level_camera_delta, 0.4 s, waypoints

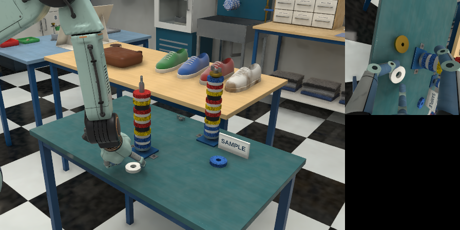R -147 574 939, 7 75 66, 74 -48 46, 93, tips 0 -15 147, 71 41 147, -58 33 147. Base. Camera 612, 1 41 91, 100 -2 0

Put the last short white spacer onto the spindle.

R511514502t500500500i500499500m500500500 B500500500
